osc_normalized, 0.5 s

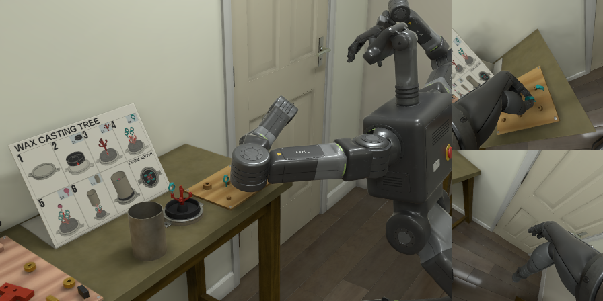R 346 -367 281, 0 0 -100, 100 0 0, 96, tips 15 -12 123, 21 106 124, 4 106 125, -13 107 122, -28 104 102. L 449 194 63, 0 0 -100, -99 -15 0, 0, tips 15 -39 124, 17 -52 126, 6 -43 71, -10 -41 63, -21 -40 57. Base. Camera -438 1416 787, 58 -70 -41, -78 -62 -4

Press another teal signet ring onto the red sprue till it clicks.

[0.000, 0.000, 0.000, 0.000, 0.000, 0.000, -1.00, 0.000, 0.000, 0.000, 0.000, 0.000, 0.000, 0.000, 0.000, 0.000, 0.000, 0.000, 0.000, 0.000, 0.000, 0.000, 0.000, 0.019, 0.064, 0.000, 0.000, 0.000, 1.00, 0.000, 0.000, 0.000, 0.000, 0.000, 0.000, 0.000, 0.000, 0.000, 0.001, -0.001, -0.007, 0.000, 0.000, 0.000, 0.000, 0.000, 0.000]
